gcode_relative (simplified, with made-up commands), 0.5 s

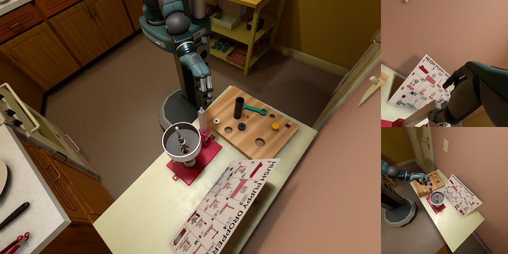R 257 550 305, 22 35 -91, 21 89 39, 35, tips 15 12 124, 15 81 125, 6 43 75. Base. Camera 518 873 788, -26 -46 -85, -76 64 -11

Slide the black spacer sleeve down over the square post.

G91 G1 X-35.9 Y-10.8 Z-17.2 A4.3 B17.9 C-7.9 S34.7
